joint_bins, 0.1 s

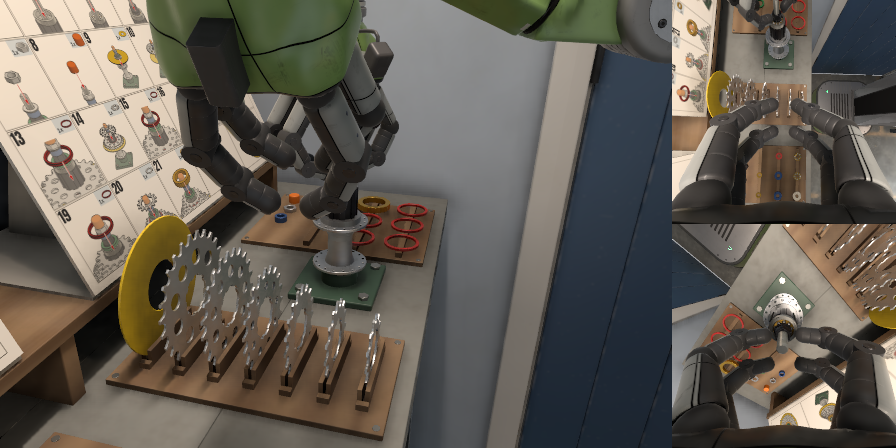R joints -14 6 42 65 120 148 90, 529 -84 118, -1 0 -100, 72 69 0, 22, tips 18 -19 131, 18 19 131, -18 19 130, -18 -19 131. L joints 9 -19 90 34 85 -136 52, 498 129 190, 0 -53 -85, -100 0 0, 12, tips 18 14 147, 18 -14 146, -18 -14 146, -18 14 146. Torso joints 780. Base. Camera 397 435 300, 22 -89 -41, -97 -24 2

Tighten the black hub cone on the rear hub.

127 128 133 121 132 123 90 45 128 128 128 128 128 128 128 128 128 128 128 128 128 128 128 128 128 128 128 25 128 128 128 128 128 128 128 128 128 128 128 128 128 128 128 128
